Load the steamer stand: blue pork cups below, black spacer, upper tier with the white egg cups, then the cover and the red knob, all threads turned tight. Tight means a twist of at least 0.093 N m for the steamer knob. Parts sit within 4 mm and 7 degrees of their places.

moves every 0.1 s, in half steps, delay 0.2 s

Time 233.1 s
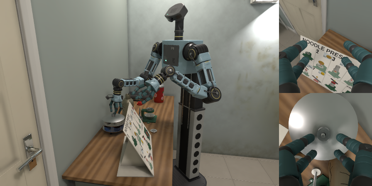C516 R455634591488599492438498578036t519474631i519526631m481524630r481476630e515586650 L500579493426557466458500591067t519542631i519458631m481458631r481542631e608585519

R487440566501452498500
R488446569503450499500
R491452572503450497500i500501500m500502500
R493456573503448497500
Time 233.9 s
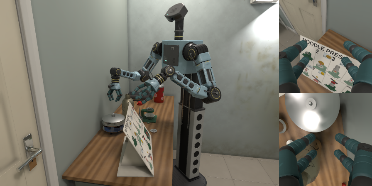C516 R452618613494599490406498534036t519474632i519526631m481526631r481474631e510582669 L500579493426557466458500591067t519542631i519458631m481458631r481542631e608585519

R509488588504450500500
R510494589505450498500
R513502592505450498500
R517508594505450498500
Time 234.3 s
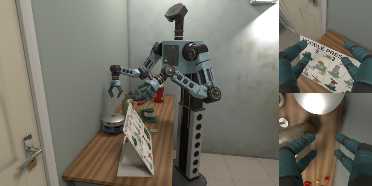C516 R452616627498600490400498507036t519474631i519526631m481526631r481474631e510578681 L500579493426557466458500591067t519542631i519458631m481458631r481542631e608584519

R519514595504450500500
R522518594506450500500
R523522594506450500500
R524526593506450500500
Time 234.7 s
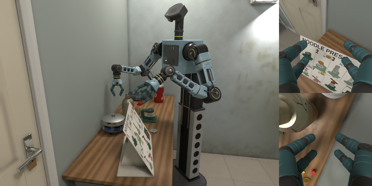C516 R455618642500600493402499479036t519474631i519526631m481526631r481474631e514573693 L500579493426557466458500591067t519542631i519458631m481458631r481542631e608584519

R524528593506450500500
R525530591506450502500
R524532588506450502500
R524534588506450502500
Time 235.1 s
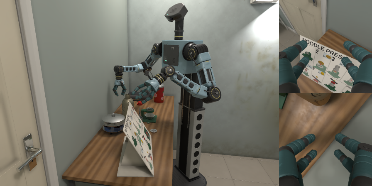C516 R459622657501600496412499452036t519474631i519526631m481526631r481474631e520566704 L500579494426557466458500591067t519542631i519458631m481458631r481542631e608584519

R522536587506450502500
R520538587505450504500
R518540588505450504500
R516542587503448503500
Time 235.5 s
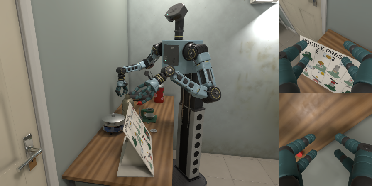C516 R462628671501600499429499430036t519474631i519526631m481526631r481474631e526559712 L500579494426557466458500591067t519542631i519458631m481458631r481542631e608584519

R514542586504448502500
R512544585504450502500
R508544584504450502500
R506546583501450503500
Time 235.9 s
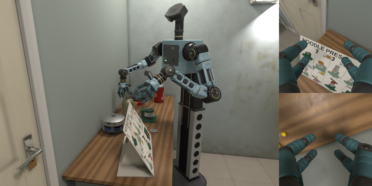C516 R464635685499600500452500412036t519474631i519526631m481526631r481474631e530555715 L500579494426557466458500591067t519542631i519458631m481458631r481542631e608584519

R504548584501450503500
R501550585502450501500
R499550584502448501500
R498550584503448499500
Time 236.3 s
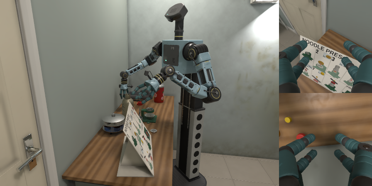C516 R465643699499600500478499403036t519474631i519526631m481526631r481474631e531553716 L500579494426557466458500591067t519542631i519458631m481458631r481542631e608584519

R496548581501450498500
R495548578501452498500
R496542568502458501500
R497534555502466501500
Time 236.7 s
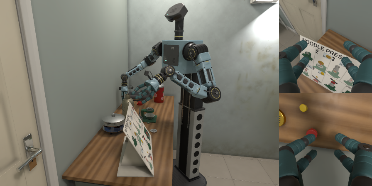C516 R464652712500600499505499400036t519474631i519526631m481526631r481474631e528555715 L500579494426557466458500591067t519542631i519458631m481458631r481542631e608584519

R499520534
R499508517502490501500
hold
hold
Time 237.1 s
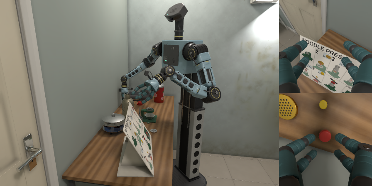C516 R463656719500600500520500402036t519474631i519526631m481526631r481474631e526558712 L500579494426557466458500591067t519542631i519458631m481458631r481542631e608584519

hold
hold
hold
R503498497
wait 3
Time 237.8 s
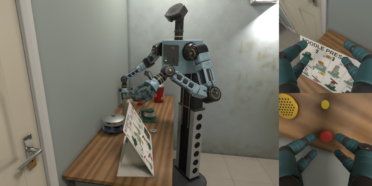C516 R463656719500600500521500402036t519474631i519526631m481526631r481474631e526558712 L500579494426557466458500591067t519542631i519458631m481458631r481542631e608584519

R503514497
R503530497
R503546497
R503550497
R503544497500500500500
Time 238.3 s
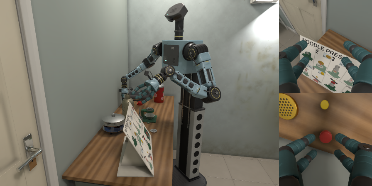C516 R463659719500600500521500402036t519474631i519526631m481526631r481474631e525561710 L500579494426557466458500591067t519542631i519458631m481458631r481542631e608584519

R503534499t500504500i500495500m500495500r500505500
R503522499
R503512499t500504500i500495500m500495500r500505500
R503506499t500504500i500495500m500495500r500505500
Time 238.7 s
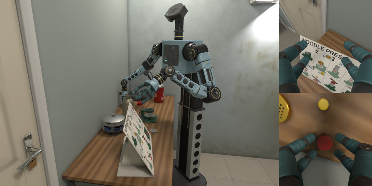C516 R463666719500600500521500402032t519475631i519524631m481524631r481476631e523566706 L500579494426557466458500591067t519542631i519458631m481458631r481542631e608584519

Rt500504500i500495500m500495500r500505500
Rt500504500i500495500m500495500r500505500
Rt500504500i500495500m500495500r500505500
Rt500504500i500495500m500495500r500505500
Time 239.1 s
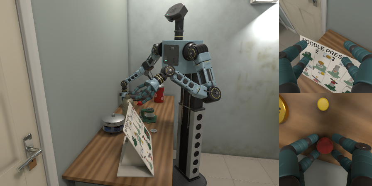C516 R463668718500600500521500402021t519480631i519518631m481518631r481482631e523566705 L500579494426557466458500591067t519542631i519458631m481458631r481542631e608584519

Rt500504500i500495500m500495500r500505500
Rt500504500i500495500m500495500r500505500
Rt500504500i500499500m500495500r500503500
Rt500499500m500495500r500500499
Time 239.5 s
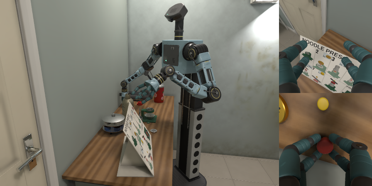C516 R463668718500600500521500402012t519485631i519513631m481513631r481487631e523566705 L500579494426557466458500591067t519542631i519458631m481458631r481542631e608584519

Rt500501499i500495498m500497498r500505498
Rt500505498i500489496m500493496r500510496
Rt500508497i500487495m500491495r500514495
Rt500506498i500491496m500493497r500510496
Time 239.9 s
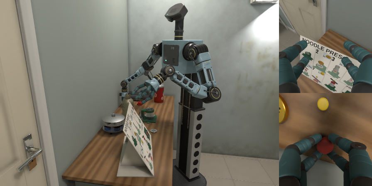C516 R463668719500600500521500402010t519486631i519512631m481510631r481488631e523566705 L500579494426557466458500591067t519542631i519458631m481458631r481542631e608584519

hold
R503488499i500491496
R503470497i500490496m500493497
R508452482500506500500r500509496
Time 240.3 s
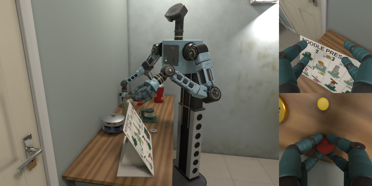C516 R463668719500600500521500402007t519488630i519511631m481509630r481490631e523566705 L500579494426557466458500591067t519542631i519458631m481458631r481542631e608584519

R516438457500516500500
R522430427500528500500t500506498i500488495m500492497r500510496
R526426402498538499500i500487494m500491496r500511495
R522424386498544499500
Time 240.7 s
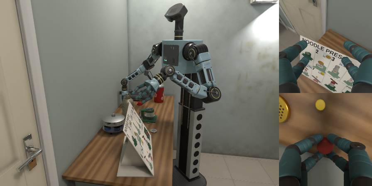C516 R464661715500600501516501401007t519488630i519511631m481509630r481491630e527560712 L500579494426557466458500591067t519542631i519458631m481458631r481542631e608584519

R515424376498546499500
R505424374498546499500i500488495m500492497
R494426374498546499500
R485426376498546499500
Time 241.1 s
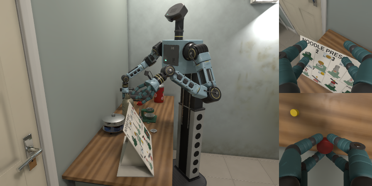C516 R467649697500600501493501400006t519488630i519510630m481507629r481491630e530554716 L500579494426557466458500591067t519542631i519458631m481458631r481542631e608584519

R475428374498546499500
R470430375498544499500
R464434374498544499500
R464438374500544500500
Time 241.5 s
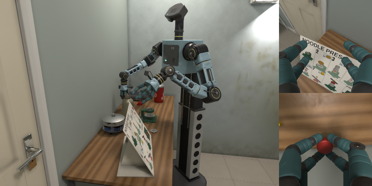C516 R464637677500600501468501405006t519488630i519510631m481507630r481491630e525557713 L500579494426557466458500591067t519542631i519458631m481458631r481542631e608584519

R463442372499544502500
R463448370499544502500
R467454367497546501500t499507497m500494497
R473462363498546499500
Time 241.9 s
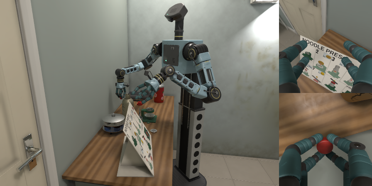C516 R458628657500600501446501416006t519488630i519510631m481507630r481491630e516566702 L500579494426557466458500591067t519542631i519458631m481458631r481542631e608584519

R477470358500548500500
R482480358500548500500
R487490356499548502500
R490498357499548502500
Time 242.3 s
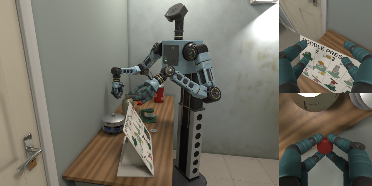C516 R453622635501600501426501433006t519488630i519510631m481508630r481491630e507574685 L500579494426557465458500591067t519542631i519458631m481458631r481542631e608584519

R495506357499546502500
R499512358499546502500
R502516362499544502500
R502518375499540502500
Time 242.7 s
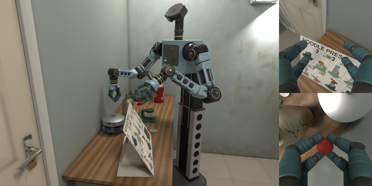C516 R451622612501600501411501455006t519488630i519510631m481508630r481492630e502577664 L500579493426557466458500591067t519542631i519458631m481458631r481542631e608584519

R503518395499532502500
R502514427497524501500
R504510460
R504504486497506501500i501487494m501493497r501509496
